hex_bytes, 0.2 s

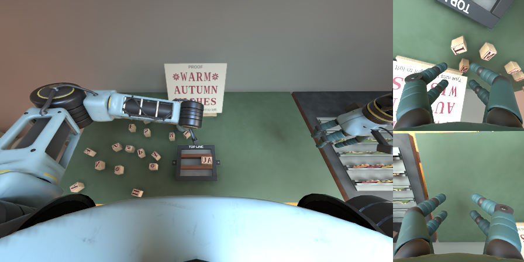R 428 387 188, 0 100 0, -100 0 0, 44, tips 19 -30 131, 19 30 131, -19 30 131, -19 -30 131. L -53 491 317, -17 88 44, -92 1 -38, 39, tips 18 27 131, 19 -28 131, -19 -28 131, -19 28 131. Base. Head 0 60. Camera 581, 0 87 50, 100 0 0

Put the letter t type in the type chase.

8008008008008008009BA80080080080080080080080080080080080083883086A6B489056EA7F800800800800800800800800800800800800800800800800800
